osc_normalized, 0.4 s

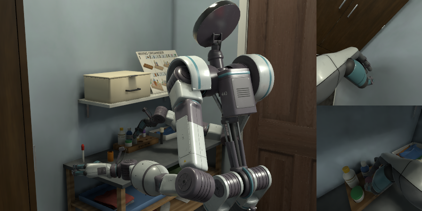R 752 123 93, 27 58 -77, 91 -42 0, 13, tips 21 36 153, 23 81 155, 9 56 78. L 332 614 98, 91 38 -18, 37 -93 -9, 22, tips 21 -37 154, 30 -80 155, 6 -79 155. Base. Camera -1296 1068 718, 86 -47 -19, -48 -88 0

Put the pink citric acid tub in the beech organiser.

[-0.002, -0.001, -0.030, 0.000, 0.000, 0.000, 1.00, 0.000, 0.000, 0.000, 0.000, 0.000, 0.000, 0.000, 0.000, 0.000, 0.000, 0.000, 0.000, 0.000, 0.000, 0.000, 0.63, 0.000, 0.000, 0.000, 0.000, 0.000, 0.000, 0.000, 0.000, 0.000, 0.000, 0.000, 0.000]
